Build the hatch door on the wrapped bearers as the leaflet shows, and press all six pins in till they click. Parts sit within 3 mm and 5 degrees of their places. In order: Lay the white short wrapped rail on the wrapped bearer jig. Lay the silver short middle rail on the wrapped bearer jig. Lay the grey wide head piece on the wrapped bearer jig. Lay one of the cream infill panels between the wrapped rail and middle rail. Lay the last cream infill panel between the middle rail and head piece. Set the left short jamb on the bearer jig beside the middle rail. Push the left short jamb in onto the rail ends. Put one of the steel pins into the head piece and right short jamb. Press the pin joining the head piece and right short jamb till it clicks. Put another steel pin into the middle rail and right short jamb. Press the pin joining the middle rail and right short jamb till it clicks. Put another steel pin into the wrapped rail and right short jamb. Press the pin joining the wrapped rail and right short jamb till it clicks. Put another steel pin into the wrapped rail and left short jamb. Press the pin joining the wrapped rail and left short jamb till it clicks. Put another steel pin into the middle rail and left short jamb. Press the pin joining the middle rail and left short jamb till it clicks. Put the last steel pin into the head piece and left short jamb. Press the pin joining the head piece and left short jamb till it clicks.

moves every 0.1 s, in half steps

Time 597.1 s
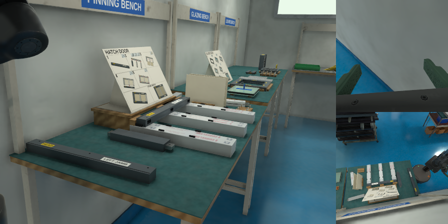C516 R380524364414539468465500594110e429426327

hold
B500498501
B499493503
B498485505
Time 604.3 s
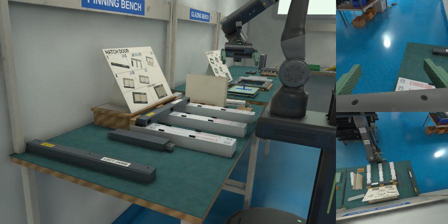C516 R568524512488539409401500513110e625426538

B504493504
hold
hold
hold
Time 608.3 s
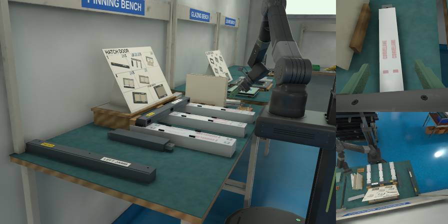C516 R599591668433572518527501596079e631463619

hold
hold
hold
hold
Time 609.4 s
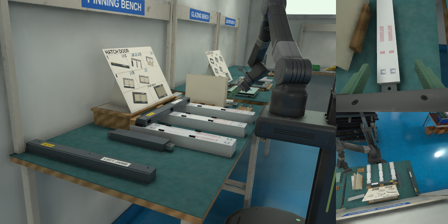C516 R599591668433572518527500596079e631462619

R459498504502500498500
R432502507
R417506511
R421516512
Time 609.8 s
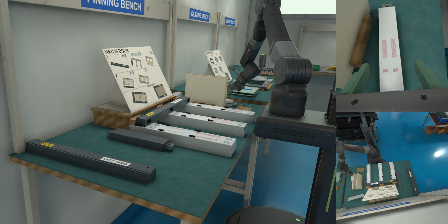C516 R586591670433572519527499596079e622463619

R436526510
R452532508
R463534506
R475526506
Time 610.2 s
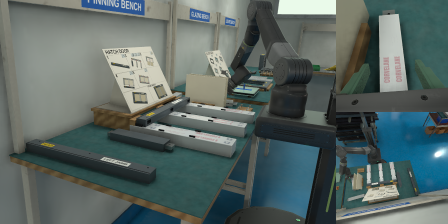C516 R575598673433572519527500596079e615469623

R486516502
R494508499
hold
hold
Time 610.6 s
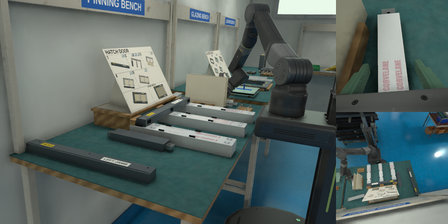C516 R572601673433572519527499596079e613472624

R500496498500500500460
R500496498500500500460
R500498498500500500460
R502498498500500500460
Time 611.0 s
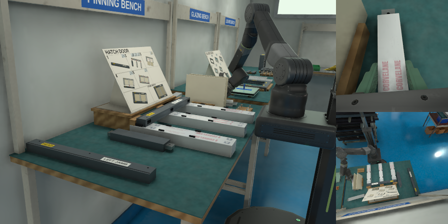C516 R572601673433572519527500596045e613471624

R500498498500500500460
R500498498502500500490
R500498498502500500490
R500498498500500500490
hold
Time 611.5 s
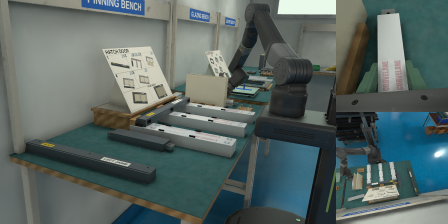C516 R572601673433572519527499596045e613471624

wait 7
R502498498
hold
R502498498
hold
hold
R500484498
R500464498
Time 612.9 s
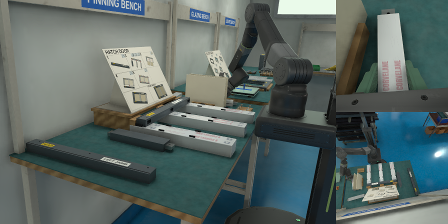C516 R573600673434572519527500596045e613471624

R500440498
R503422496
R503404494
R501394494500502500500
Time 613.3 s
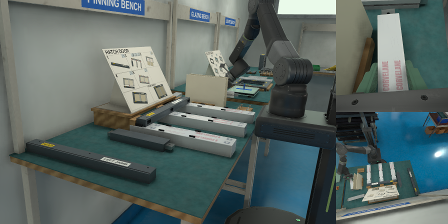C516 R573587673434572519527499596045e614459614

R500390488498504500500
R501390480496506501500
R501392472497510504500
R498396463501510504500
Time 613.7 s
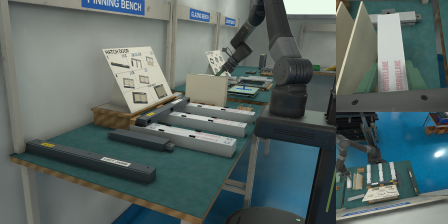C516 R573561669434572521532502595045e617445597

R493412442503510505500
R490434421503508505500
R485458404502508502500
R482478398502508502500
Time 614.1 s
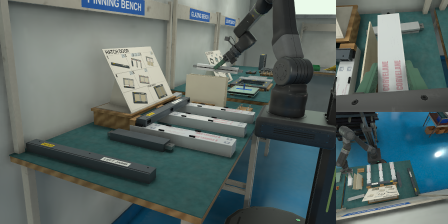C516 R571546654434570527539500592045e619434576

R481494394501506504500
R481506394499506504500
R480518396498508502500
R482532398496510501500
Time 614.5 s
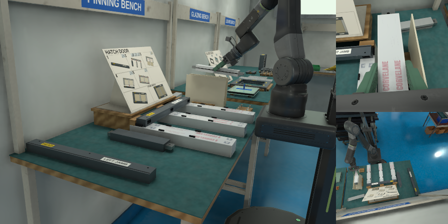C516 R566547631434568532544501590045e620429562

R487548405494508497500
R490562411495504493500
R496576422495500491500
R501584433497496493500
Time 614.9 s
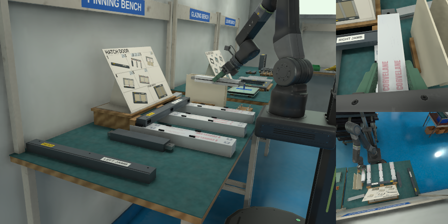C516 R564558614438571533548502588045e616430563

R502586450500492498500
R501582468504492501500
R501572484
R499560496
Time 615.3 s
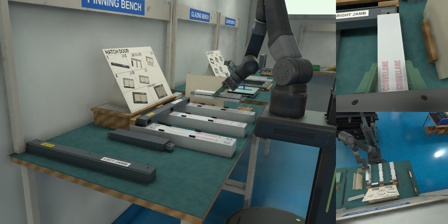C516 R564576605439573530545500589045e609441589

R500544500
R502528500502500500500
R502512498
R500504498
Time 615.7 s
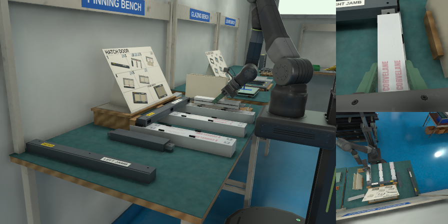C516 R564585605438572531544500590045e606450601

hold
R500498498
hold
R500500498
R498504498
